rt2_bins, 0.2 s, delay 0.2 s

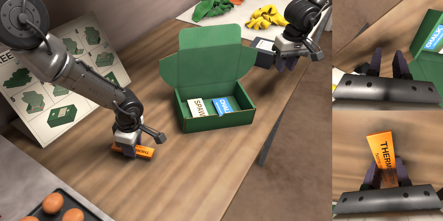R 224 -243 824, 0 0 -100, 79 -61 0, 33. L 193 296 965, 0 0 -100, -18 -98 0, 26. Base. Camera 756 -327 1476, -68 25 -69, 36 93 -1

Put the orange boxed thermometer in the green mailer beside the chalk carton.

0 122 159 156 128 129 112 178 128 128 128 128 128 128 184 128 128 128
